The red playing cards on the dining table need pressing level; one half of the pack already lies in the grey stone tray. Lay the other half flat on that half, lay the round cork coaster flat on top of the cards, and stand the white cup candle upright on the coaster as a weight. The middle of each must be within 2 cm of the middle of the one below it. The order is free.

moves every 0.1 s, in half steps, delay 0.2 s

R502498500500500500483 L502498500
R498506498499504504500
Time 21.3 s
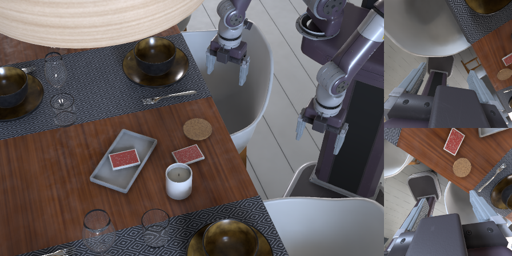C547 R529825599501600500412501548094e562707611 L586820530500600500412500547094e630714553

R492516490497512507500
R481536482494520509500
R469556472493524513500
R460572464491526515500
R457580459489528514500
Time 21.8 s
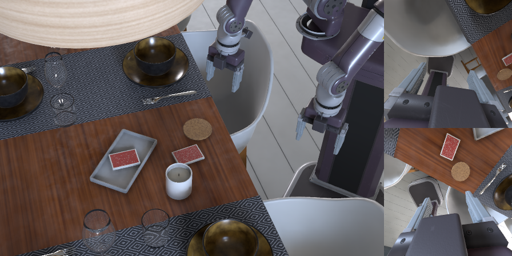C547 R524833595494600497420496559077e556712608 L586820530500600500412500547094e630714552

R455582459489528514500
R455582457487526514500e448578462
R457584457485526513500e454582465 Le498500500
R457584457485526513500
R459580460485526513500
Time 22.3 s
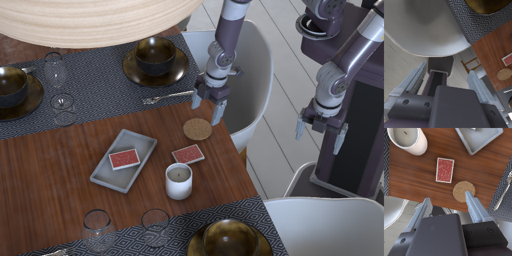C547 R511857584481598491438495579077e542733598 L586820530500600500412500547094e630714553

R464576467485526513500
R474562477485524513500
R488542488490520512500
R497522495492514509500
hold
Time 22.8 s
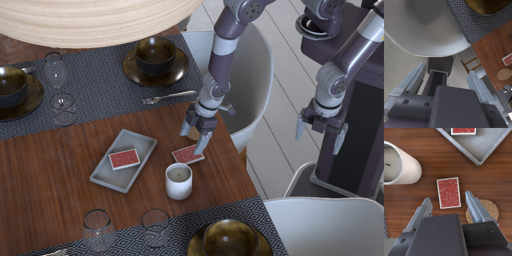C547 R502876576467594486458499591077e537754592 L585820530500600500412500547094e630714553

hold
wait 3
R502496500
hold
hold
hold
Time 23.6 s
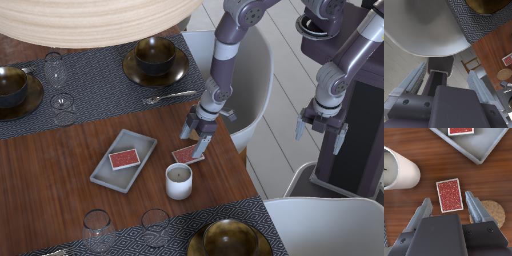C547 R502877576465593485461500592077e537755592 L586820530500600500412500547094e630714552

R502508502
R502520502
R502530502
R500534502
R500528502
R502518502
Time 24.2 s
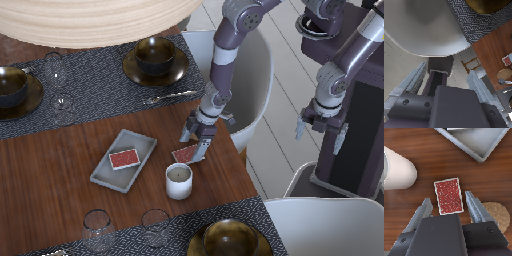C547 R502883577466593485461500592077e536761592 L586820530500600500412500547094e630714552

R504506501
hold
R502498500
hold
R502498500500500500480
hold
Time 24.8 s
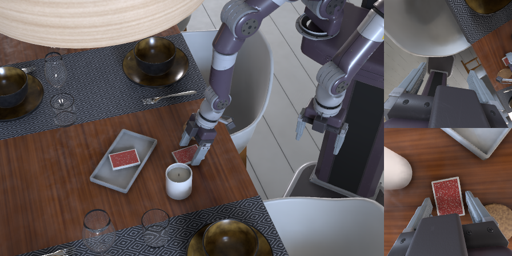C547 R502886577465593485461500592077e535764592 L586820530500600500412500547094e630714552

hold
hold
R502496500500500500494
hold
hold
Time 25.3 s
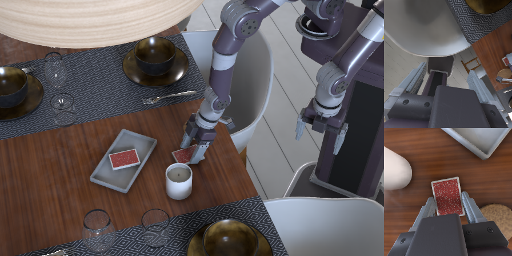C547 R502886577466593485461500592061e535764592 L586820530500600500412500547094e630714552

hold
R502486500
R500470502498502500500
R488452500498504500500
R472440499498504500500
R442446495498504498500
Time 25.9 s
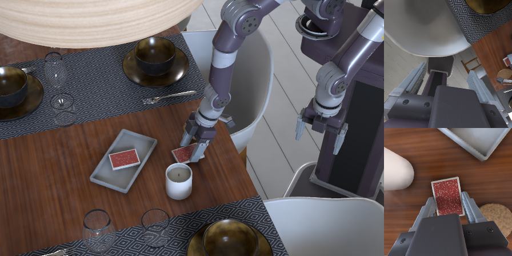C547 R501882577466593485462501592061e535758593 L586820530500600500412500547094e630714552

R414462492500506500500
R402480490500506500500
R398490489500506500500
R400492491500504502500
R401492494502504502500
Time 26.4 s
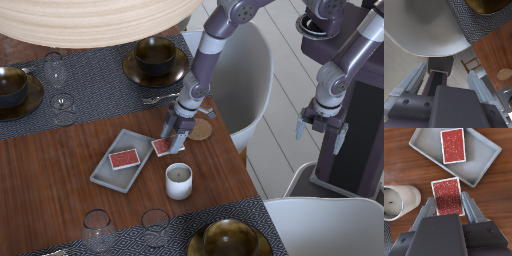C547 R477872574466593486467502594061e530758595 L585820530500600500412500547094e630714552

R405496494502506502500
R416502494501506504500
R442508495501506504500
R470510498502504502500
R490506500502502502500
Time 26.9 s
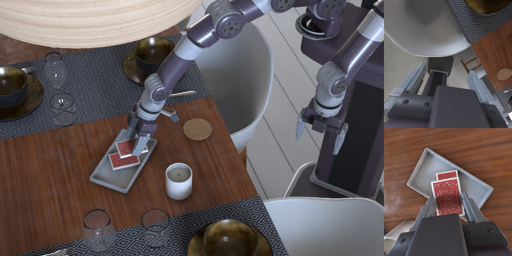C547 R455873572465593488471501596061e524773597 L586820530500600500412500547094e630714553

R500500500
hold
hold
R504508499
R505520497
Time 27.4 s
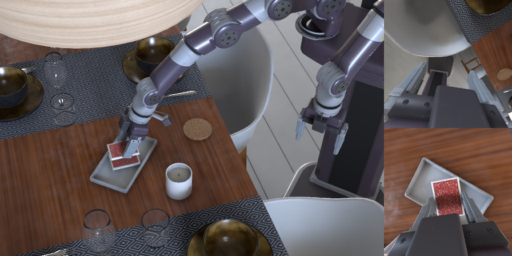C547 R452874572464593490472500596061e524776596 L586820530500600500412500547094e630714553

R505528497500500502500
R505530497
R504524499
R504514501
R502506500
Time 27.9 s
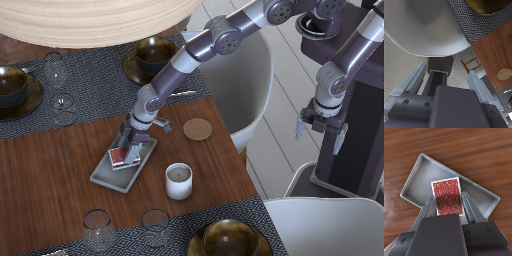C547 R453881571464593490472500596061e525784596 L586820530500600500412500547094e630714552

hold
hold
hold
R504498503500500500516
hold
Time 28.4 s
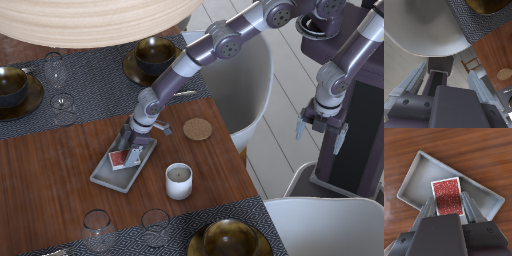C547 R453883571464593490472500596061e525786596 L586820530500600500412500547094e630714552

R502496500
hold
hold
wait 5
R504482501498500502517
R506468503496500501500
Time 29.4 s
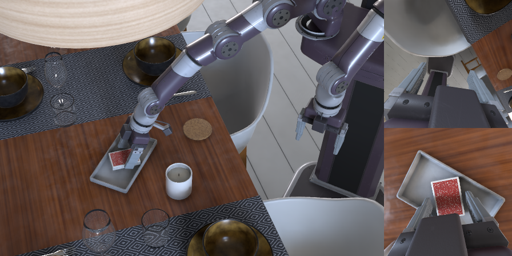C547 R453883571464593490472500596077e525786596 L586820530500600500412500547094e630714552

R520458512496500501500
R540452524498500502500
R562462538499500504500
R578480549499500504500
R584494552500500502500
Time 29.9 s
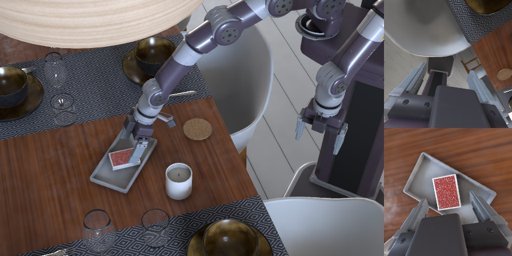C547 R458874575462591487472502596094e526767598 L586820530500600500412500547094e630714552

R583502554502500502500
R585506555502500502500
R585506557502500502500
R583506556499500504500
R581508554499500504500
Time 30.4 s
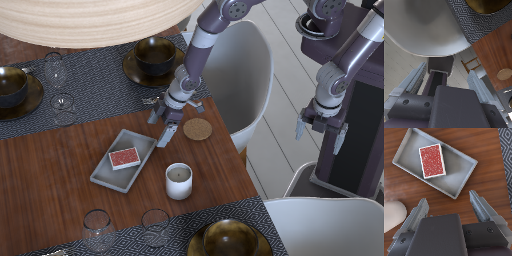C547 R481873589459590487472501596094e531755604 L586820530500600500412500547094e630714552

R574512549
R564518541501502504500
R542522524
R520522512500500502500
R507512505
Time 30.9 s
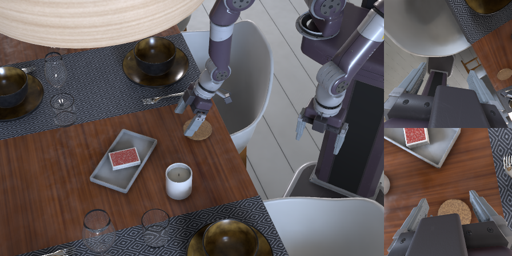C547 R500878602455588488473499596094e533757610 L586820530500600500412500547094e630714552

hold
R502498500
hold
R502500500
R500508500
R500520500
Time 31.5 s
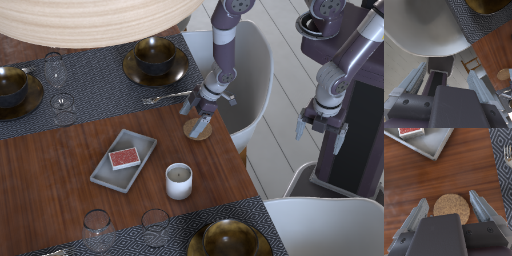C547 R501880603455588487473500596094e533759611 L586820530500600500412500547094e630714552

R504526501
R510526502
R514516503
R517504505
R513498505
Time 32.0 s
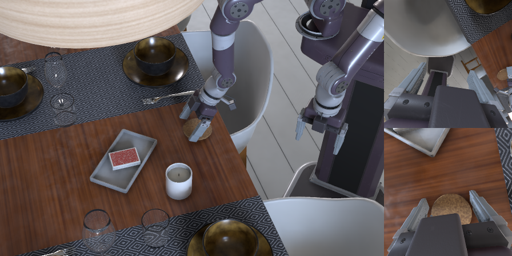C547 R502886603455588487473500596094e533765611 L586820530500600500412500547094e630714552

hold
hold
hold
hold
R502498500500500500497
hold
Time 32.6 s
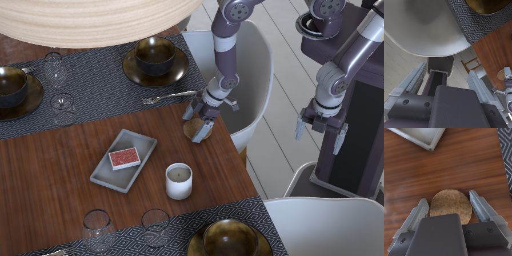C547 R504886604455588488473500596094e533765611 L586820530500600500412500547094e630714552

R502498500500500500497
hold
R502498500500500500497
hold
R502496500500500500497
hold
R502498500
hold
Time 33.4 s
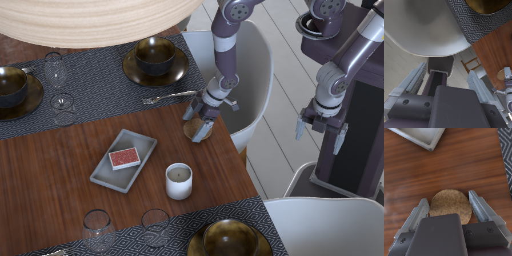C547 R504886604455588488473500596091e533765611 L586820530500600500412500547094e630714552

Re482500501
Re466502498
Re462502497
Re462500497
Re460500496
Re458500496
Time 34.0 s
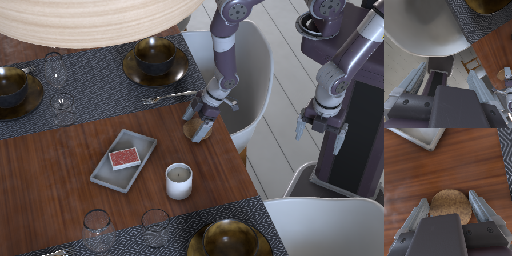C547 R504886604455588488473500596091e532765611 L586820530500600500412500547094e630714552

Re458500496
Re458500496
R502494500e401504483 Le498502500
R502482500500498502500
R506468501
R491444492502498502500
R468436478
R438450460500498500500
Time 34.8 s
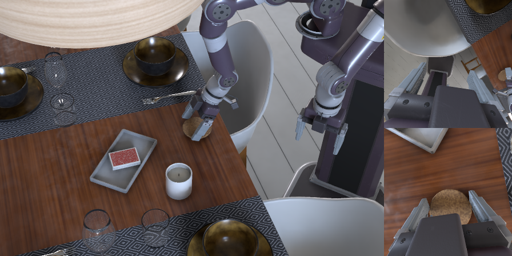C547 R503882603455589487472499596091e520759608 L585820530501600500412500547094e630714552

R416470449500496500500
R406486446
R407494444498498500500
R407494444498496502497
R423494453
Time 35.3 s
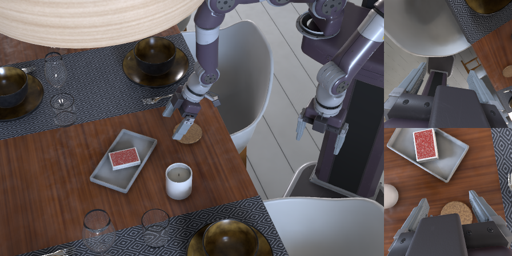C547 R482873591455588487470499595088e521753601 L586820530500600500412500547094e630714552

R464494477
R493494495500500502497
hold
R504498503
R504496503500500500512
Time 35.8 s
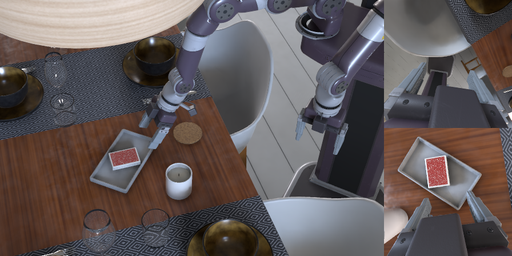C547 R469872583455588485468500595082e521756599 L586820530500600500412500547094e630714553

R513494507
R529494518500502500500
R553498534
R573502546502504500500
R585506555
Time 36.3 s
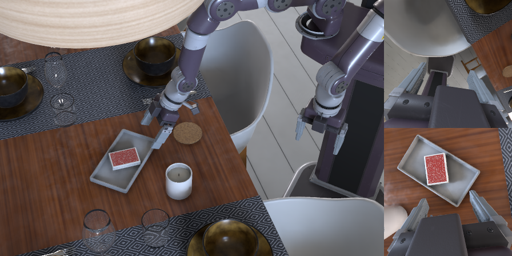C547 R473872586455588486469499595094e521754601 L586820530500600500412500547094e630714552

R591512558500502500500
R586518553500502500500
R573522544500504500500
R547524529498502500500
R524524515
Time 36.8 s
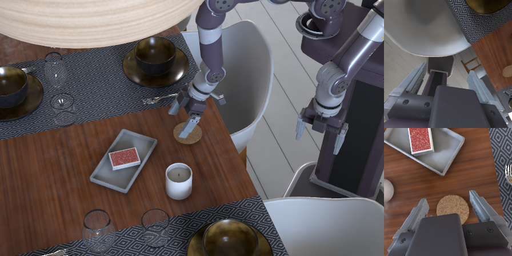C547 R496875600455588488471499596094e521755607 L586820530500600500412500547094e630714552

R509514506
hold
R502498500500502500500
hold
hold
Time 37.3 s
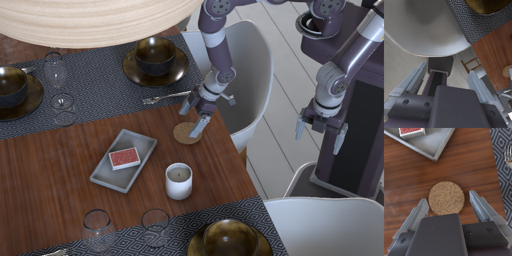C547 R501880603455588487472500596094e520759609 L586820530500600500412500547094e630714552

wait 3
R502498500
hold
hold
R493502495498498500500
R482506488498496500500
R468512484500496500500
R461516478500496500500
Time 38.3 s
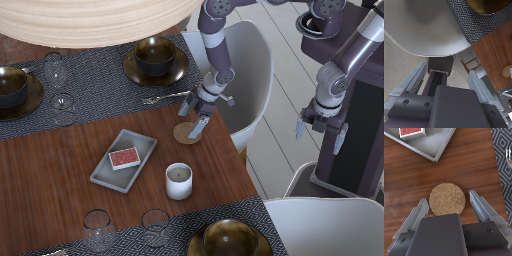C547 R499881602455588486471500596094e520760608 L586820530500600500412500547094e630714552

R478520486500496500500
R499520496500496500500
R511512504
R515502507
R511498504
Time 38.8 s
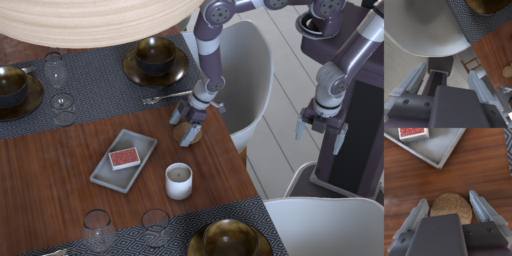C547 R494886599456588485468500595094e520765607 L586820530500600500412500547094e630714552

hold
hold
hold
R504498501500500500497
hold
R502498500500500500497
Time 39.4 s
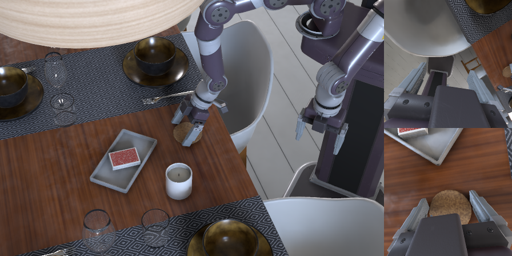C547 R495886599456588485468500595093e520765607 L586820530500600500412500547094e630714552

R502498500
R502498500500500502497
R502498500500500502497
R502498500500500500500
R502498500500500500497
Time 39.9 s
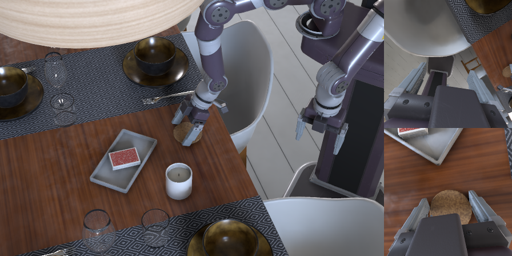C547 R495886599455588485468500595091e520765607 L586820530500600500412500547094e630714552

hold
R502492500
R502482500502500500500
R496464497
R487444491502500500500
R469444480
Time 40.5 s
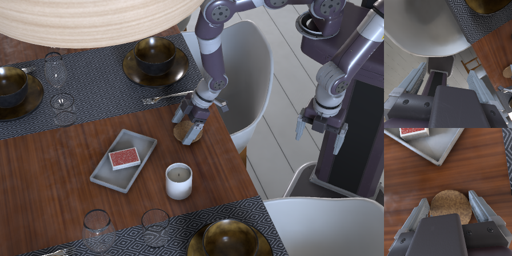C547 R494881599455588486468499595091e520761607 L586820530500600500412500547094e630714552

R442456464502498500500
R423470453
R420486450
R418494448
R418494448498498502500
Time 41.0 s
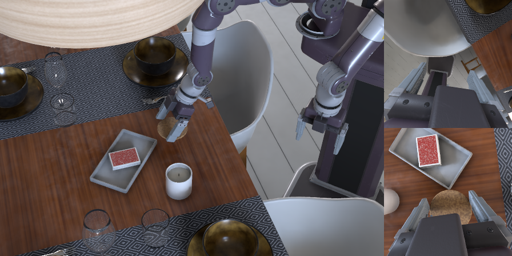C547 R476873587456589486467498595091e521754601 L585820530500600500412500547094e630714552

R427494454
R440496462
R449496468
R449498468
R442502463498498500500
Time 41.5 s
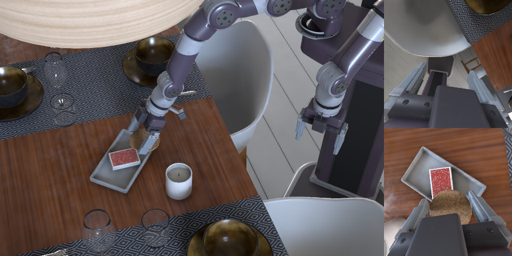C547 R459873577456588485466499594091e521763597 L586820530500600500412500547094e630714553

R444506463
R462510474500498502500
R480510488
hold
R502500500
